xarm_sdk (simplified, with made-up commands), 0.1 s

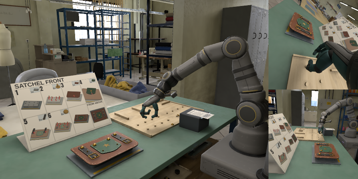R 452 183 75, -6 10 -99, 52 85 5, 12, tips 14 22 91, 14 56 92, 5 37 62. Base. Camera -171 876 450, 70 -67 -24, -69 -72 -1
arm.set_servo_cartesian([451.7, 183.1, 75.3, 177.0, -6.1, 149.0])
arm.set_gripper_position(122)
arm.move_thumb(14.5, 22.3, 90.9)
arm.move_index(14.4, 56.2, 92.0)
arm.move_middle(5.5, 36.7, 62.2)
base.move(0.0, 0.0, 0.0)

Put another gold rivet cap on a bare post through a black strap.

arm.set_servo_cartesian([446.2, 123.1, 75.1, 176.5, -8.6, 160.1])
arm.set_gripper_position(126)
arm.move_thumb(13.9, 21.5, 91.1)
arm.move_index(14.5, 55.7, 91.9)
arm.move_middle(5.4, 36.7, 62.3)
base.move(0.0, -0.1, 0.0)
